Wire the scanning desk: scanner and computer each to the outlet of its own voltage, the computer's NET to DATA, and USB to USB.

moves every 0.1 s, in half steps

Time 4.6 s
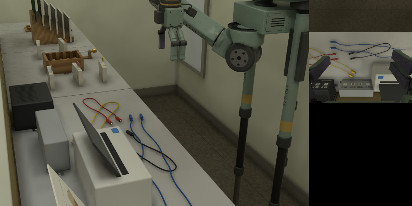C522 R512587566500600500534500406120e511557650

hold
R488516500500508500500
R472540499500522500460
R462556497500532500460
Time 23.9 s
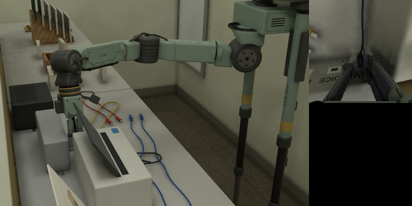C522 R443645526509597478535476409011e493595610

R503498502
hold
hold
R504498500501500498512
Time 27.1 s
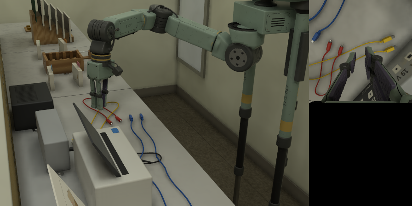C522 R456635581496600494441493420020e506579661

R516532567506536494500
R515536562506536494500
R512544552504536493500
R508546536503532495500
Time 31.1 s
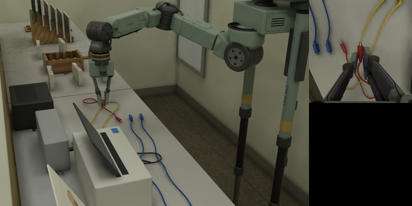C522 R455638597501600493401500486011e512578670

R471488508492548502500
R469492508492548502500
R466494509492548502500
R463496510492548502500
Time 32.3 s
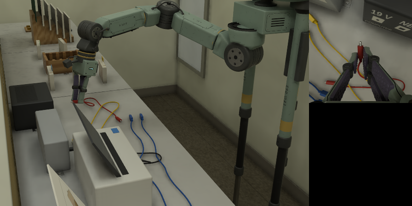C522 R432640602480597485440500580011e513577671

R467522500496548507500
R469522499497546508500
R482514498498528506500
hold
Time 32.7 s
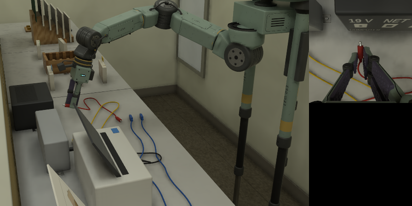C522 R426644602472595490467500594011e511576668

hold
R489500498502502489500
R478500493507502478500
R476500489510500473500
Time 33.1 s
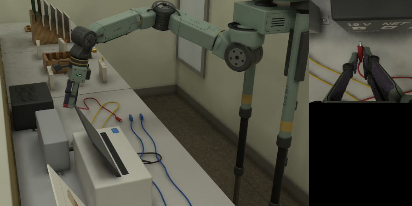C522 R424644602479597492468501595011e508577663

R480500490512500474500
R481500493511500476500
R481502493508500477500
R484502495507500485500
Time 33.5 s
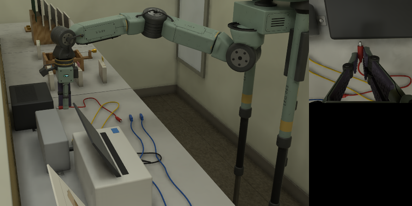C522 R420644600498600499468501595011e499581647

R492500495503500495500
R495498497
R494500498
R489500498
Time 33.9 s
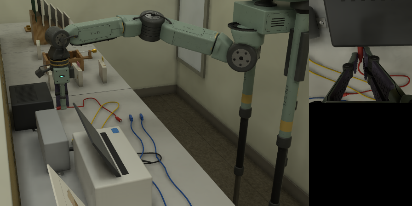C522 R418644599500600500468500595011e498582642

R488500497501500498500
R486500496
R486500496
R486502496498500506500
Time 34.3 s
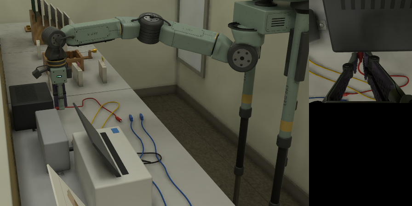C522 R417644599502600501468500595011e497583638

R486502496496500510500
R488502497495500511500
R486502496
hold
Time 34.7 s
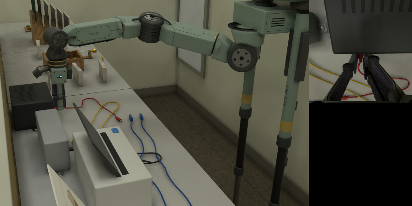C522 R416645598498600499467501595011e497583641

R490500496501502498500
hold
R492500497502500501500
R497500501
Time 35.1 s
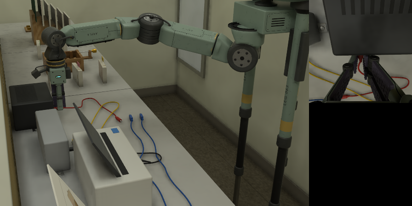C522 R416645598500600500468500595011e497584638

R503500502
R503500502500500500500
R503498502
hold
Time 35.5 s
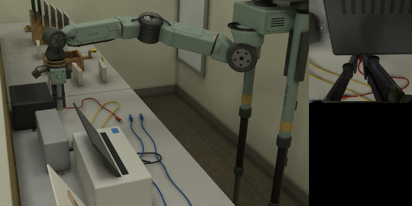C522 R416645598500600500468500595011e497583639

hold
R503498502500500500512
hold
hold
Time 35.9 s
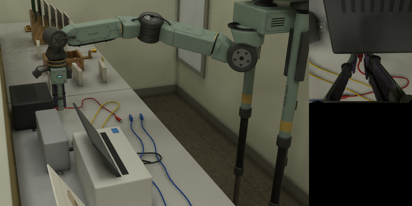C522 R416644599499600500468500595018e497583640

hold
hold
hold
R500492500
R502474501
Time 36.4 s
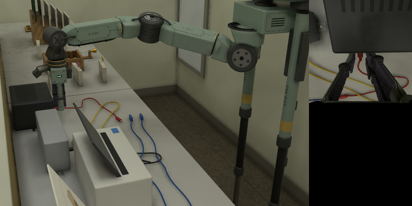C522 R416644599500600500468500595023e497583640

R508454503
R514440504
R520442506500488500500
R528456504501468498500
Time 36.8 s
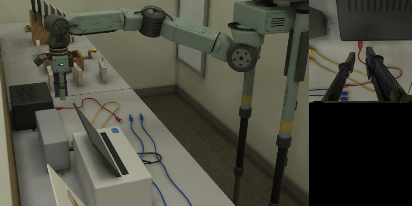C522 R419633600499600500465500594023e499577642

R536474504501452498497
R544488502498446499500
R550498504498446499500
R557504503501446498500
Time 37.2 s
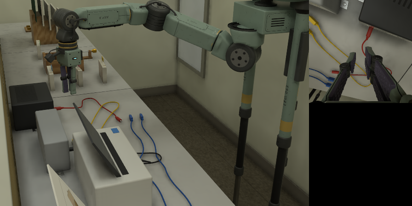C522 R428629600499600500433500574020e503573651

R560510503501446498500
R560512503498446499500
R563516502498446499500
R563518502501446498500
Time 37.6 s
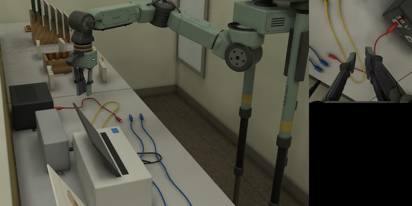C522 R441632601499600500409499542020e509573661

R561520501501446498500
R561522501499446497500
R560522503499448497500
R558524502499448497500
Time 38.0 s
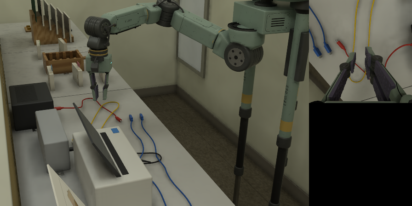C522 R452635601499600500400499508020e513574670

R554526501499448497500e518510528
R549530501500446500500
R542534501500446500500
R535538501499446497500
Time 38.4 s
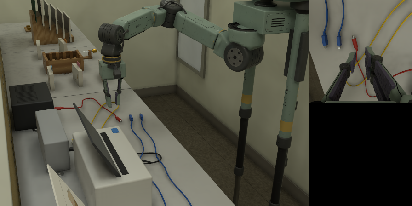C522 R464641601499600500405499469020e517577675

R521532501499460497500
R509516501500482500500
R502504501500496500500
R500500500
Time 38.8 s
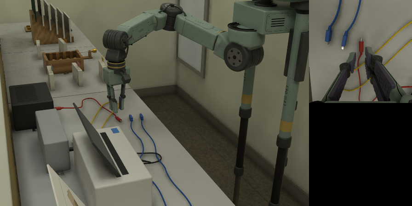C522 R468647602500600500415500447020e517580677

hold
R498512499
R498532499
R498540499500498500500
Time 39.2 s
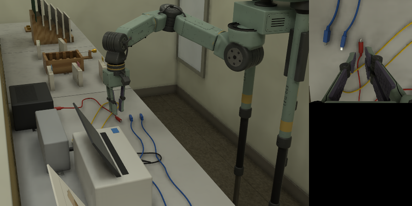C522 R467648601500600500415500448020e517582677

R500534500
R500522500
R500514500
R500508500
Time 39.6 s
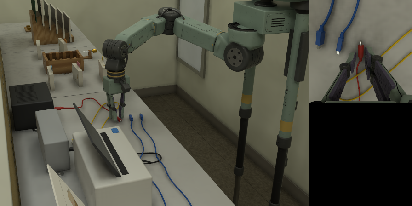C522 R467655601500600500415500447020e516585677

hold
hold
R500500500500500500480
hold
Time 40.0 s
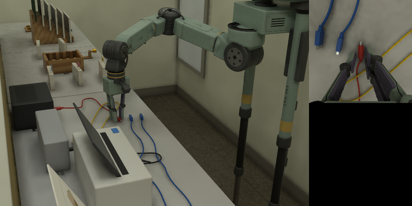C522 R467656601500600500415500447020e516585677

hold
hold
hold
hold
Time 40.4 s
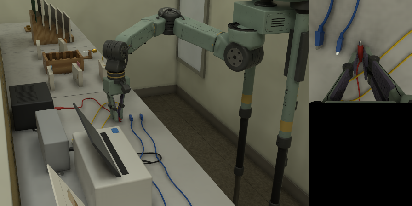C522 R467656601500600500415500447011e516585677

hold
hold
R500498500
R500486500
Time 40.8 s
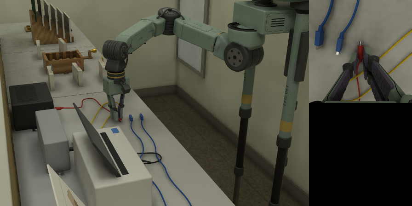C522 R467656601500600500415500447011e516585677

R500470500
R500450500
R500442500
R500458500
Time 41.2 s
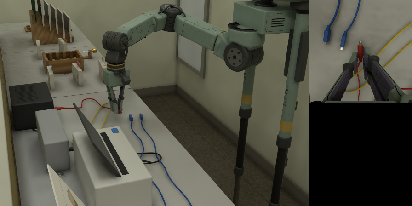C522 R467648601500600500415500447011e517580677

hold
R500500500
hold
hold
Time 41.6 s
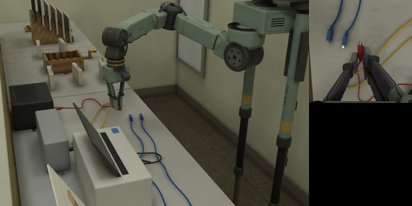C522 R467644601500600500415500447011e517579677

R494486494498520499500
R490472486495540497500
R487468480492548497500
R485474476492550497500
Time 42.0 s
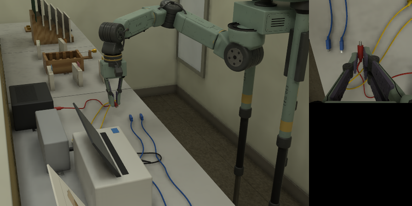C522 R466640599501600496405500468011e517577675

R480480473491548499500
R476486468491548499500
R475490465491548499500
R473492464492548502500
